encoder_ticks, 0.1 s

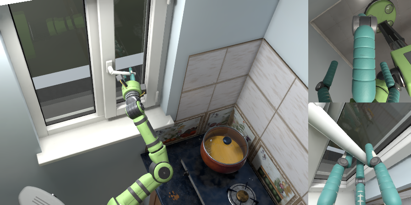R joints 137 73 -99 88 -119 51 -32, 589 -506 1563, 97 -23 -9, -2 -43 90, 25. L joints 159 32 -130 83 142 -105 37, 401 212 1440, 0 0 -100, 0 -100 0, 102. Torso joints 873. Camera -407 -132 2694, 55 -29 -78, -38 -92 7
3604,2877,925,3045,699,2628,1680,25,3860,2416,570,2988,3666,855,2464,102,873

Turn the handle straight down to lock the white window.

3566,2873,951,3082,758,2678,1948,0,3860,2416,570,2987,3666,854,2463,102,873
